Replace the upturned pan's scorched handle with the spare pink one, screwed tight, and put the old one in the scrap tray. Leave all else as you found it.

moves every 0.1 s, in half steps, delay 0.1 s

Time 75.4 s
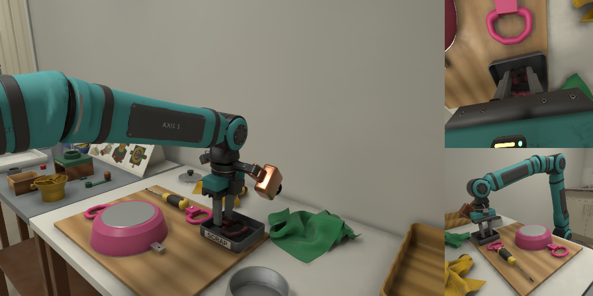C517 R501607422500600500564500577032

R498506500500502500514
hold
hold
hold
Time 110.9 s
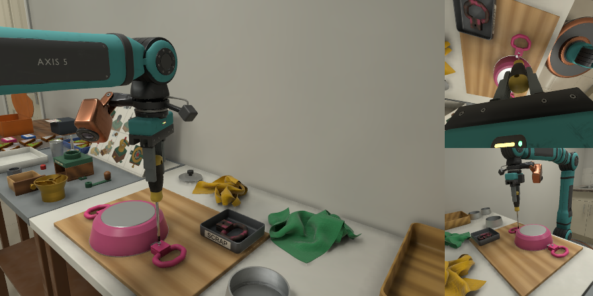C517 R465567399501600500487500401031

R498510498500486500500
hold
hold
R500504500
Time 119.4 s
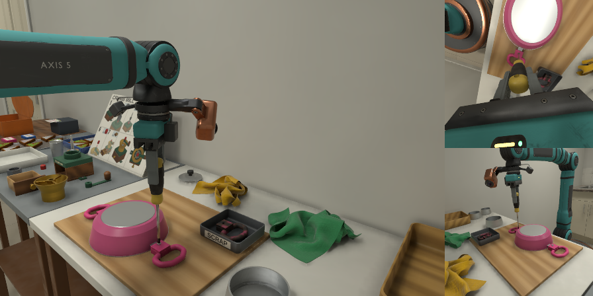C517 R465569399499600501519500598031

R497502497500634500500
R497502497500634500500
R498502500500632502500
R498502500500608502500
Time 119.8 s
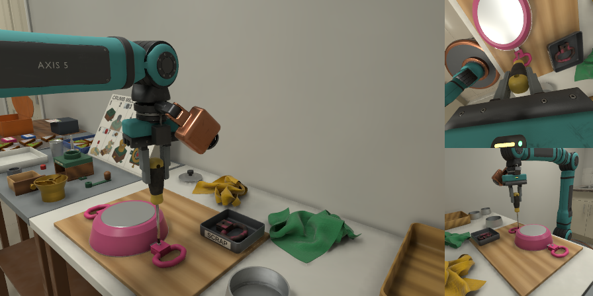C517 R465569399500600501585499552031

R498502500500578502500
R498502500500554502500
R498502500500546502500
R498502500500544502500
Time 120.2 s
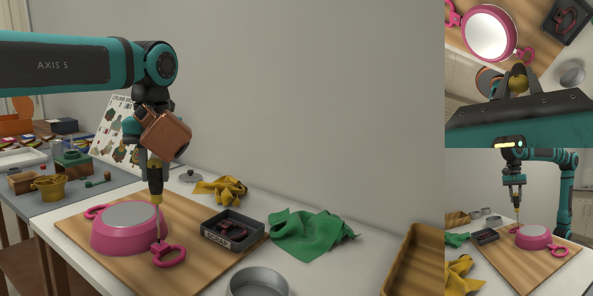C517 R465569399500600501600500499031

R498502500500544500500
R498496498500526500500
R498490498500502500500
R498488498500456500500
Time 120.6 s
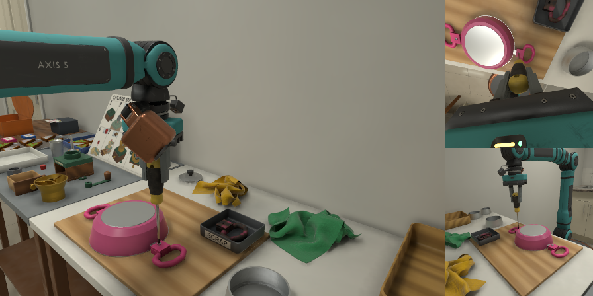C517 R465569399500600501597500475031

R498490498500412500500
R498494498500382500500
R500498500500370500500
R500498500500368500500
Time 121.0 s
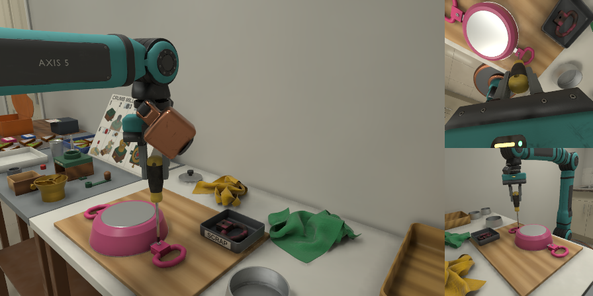C517 R465568399500600500598500518031

R498498500502368500500
R498496498502370500500
R498496498502370498500
R500496498500368498500
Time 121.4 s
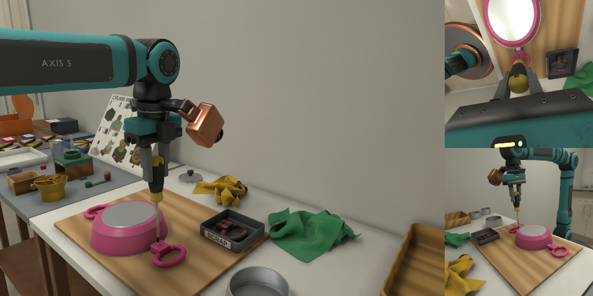C517 R465568399499600500554501584031

R500498500500368500500
R498498500500368500500
R498498500502368500500
R498496498502368500500
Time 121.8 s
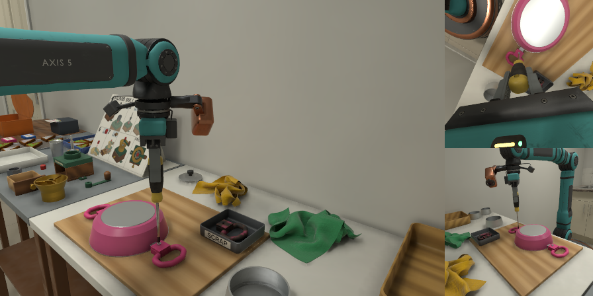C517 R465568399500600499475501597031

R498496498502368500500
R498496498500370500500
R498498498500370500500
R498498498500368500500
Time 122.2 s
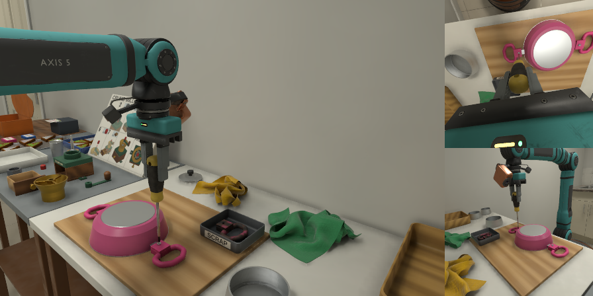C517 R465567399500600500412500548031

R498498498500368502500
R498496498500368502500
R498496498500368500500
R498498498500368500500
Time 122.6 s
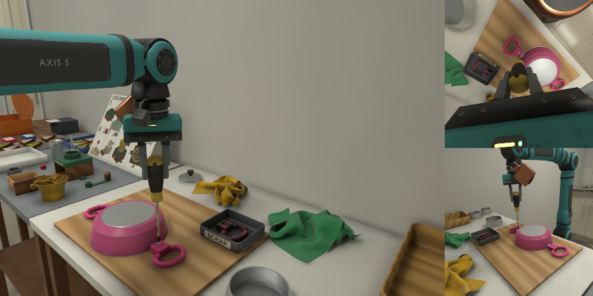C517 R465568399500600500405500469031

R498498498500368500500
R498498498498368500500
R498498498498372500500
R498502498500406500500
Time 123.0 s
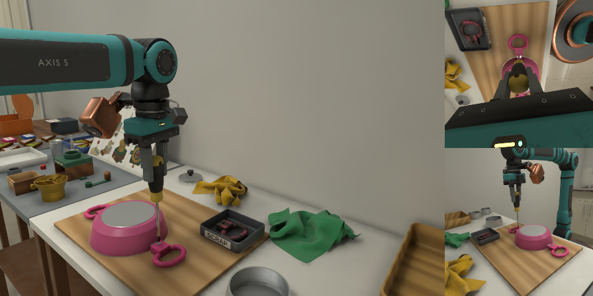C517 R465568399501600500458501409031

R498508498500450500500
R498508498
hold
hold
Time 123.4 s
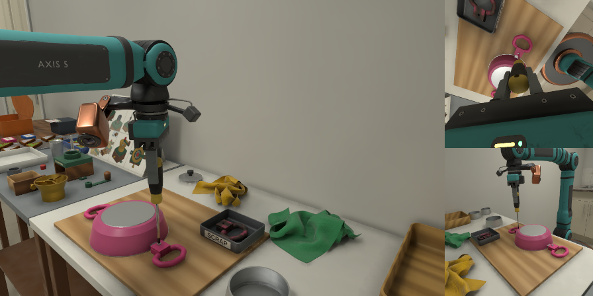C517 R465568399501600500499500400031

R500504500500546500500
R500504500500594500500
R500504500500628500500
R500502498502634500500
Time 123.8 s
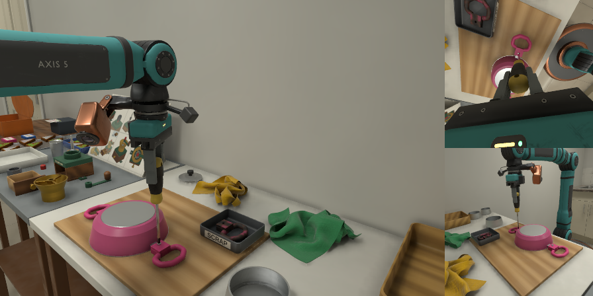C517 R465569399501600499476500403031

R500502498502634500500
R500502498502634500500
R498502498500636500500
R498502498500636498500
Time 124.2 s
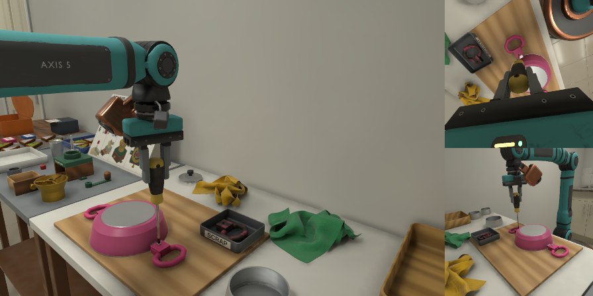C517 R465569399500600499413500452031

R498502498500636498500
R498502498500636500500
R500502498500636500500
R500502498500634500500
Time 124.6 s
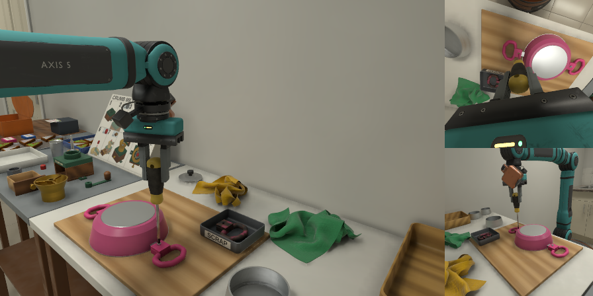C517 R465569399500600499405500532031

R498502498500634500500
R498502498498636500500
R498502498498636500500
R498502498498636500500
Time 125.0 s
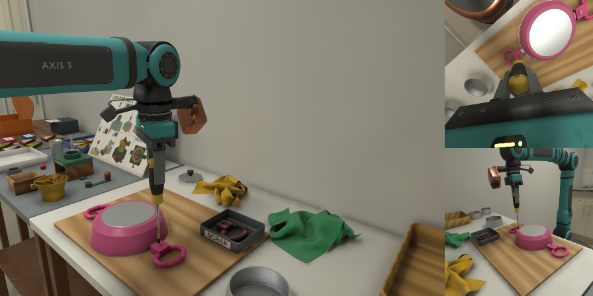C517 R465569399499600500460500592031

R498502498500634500500
R497502497500634500500
R497502497500636500500
R497502497498636500500
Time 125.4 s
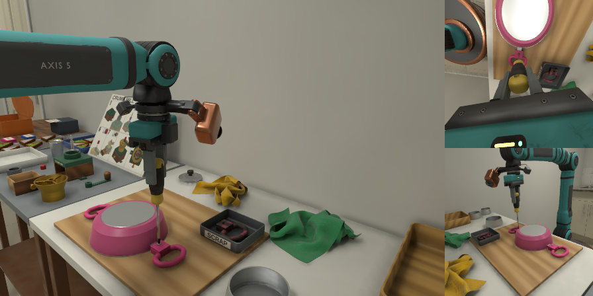C517 R465569399499600501541500591031

R498502498500636502500
R498502500500634502500
R498502500500634502500
R498500500500626502500
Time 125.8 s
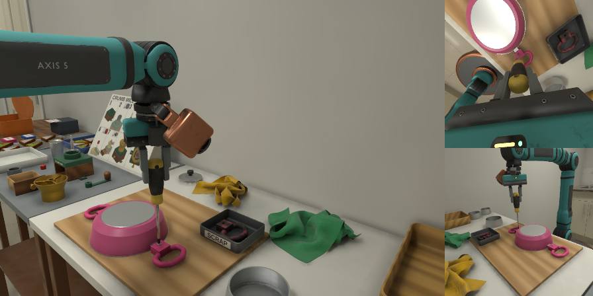C517 R465569399500600501595500531031

R498496500500582502500
R498490500500524500500
R498488500500456500500
R498490498500406500500
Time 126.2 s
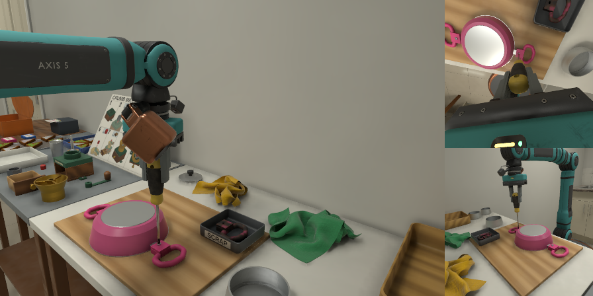C517 R465569399500600501597500478031

R500494498500378500500
R500498498500370500500
R498498498500370500500
R498498498500368500500
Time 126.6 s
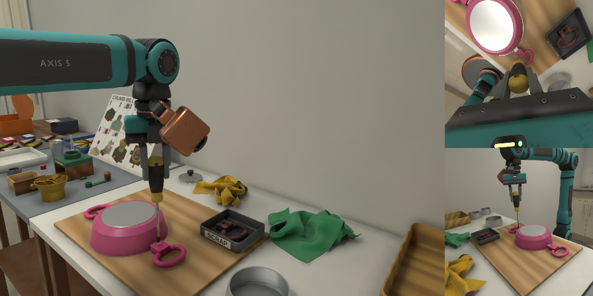C517 R465568399499600500591501542031

R498496498502368498500
R500496500502368500500
R498496498502368500500
R500498500500368500500
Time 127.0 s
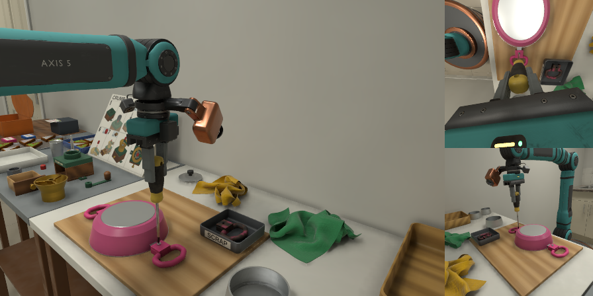C517 R465568399499600500532500595031

R498498498502368500500
R498496500502368500500
R498496498502370500500
R498496500500370500500
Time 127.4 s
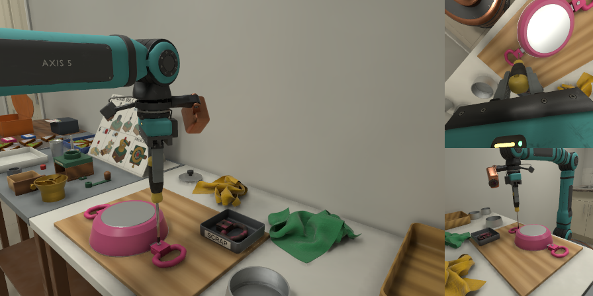C517 R465568399499600499452500588031

R498498498500368500500
R498498498500368500500
R498498498500368500500
R498496498500368500500
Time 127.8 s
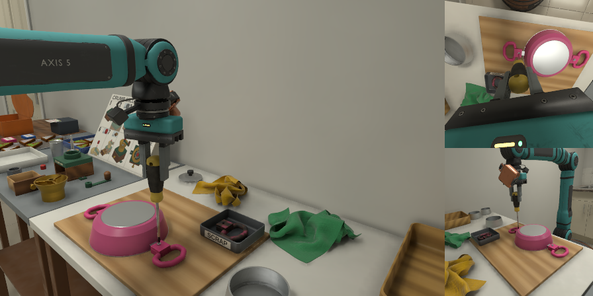C517 R465568399500600499403501525031

R498498498500368502500
R498498498500370502500
R498498498500370502500
R498496498500368500500
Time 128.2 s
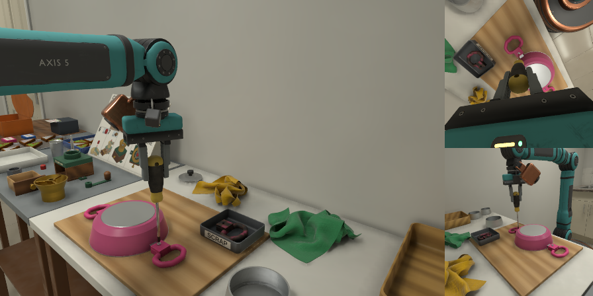C517 R465568399500600500416500446031

R498496498500368500500
R498498498500376500500
R498504498500414500500
R498510498
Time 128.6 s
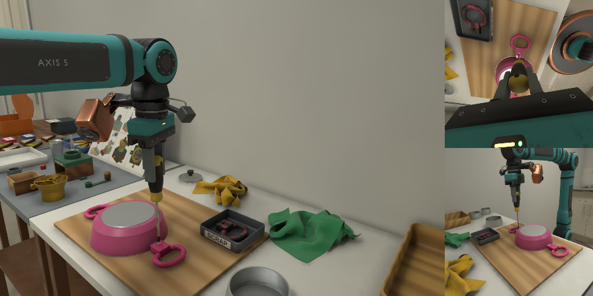C517 R465568399500600500481500402031

R498508498
R498504498500498500500
hold
hold
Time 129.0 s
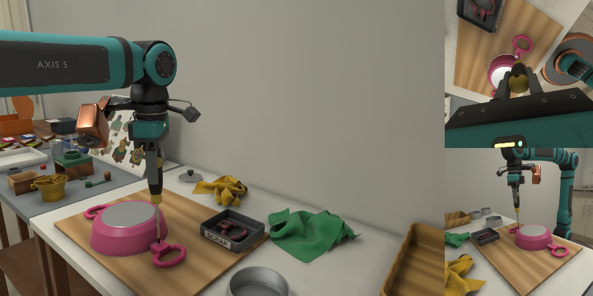C517 R465569399501600500499500400031

hold
R500504500500548500500
R500504500500594500500
R500502500500628500500
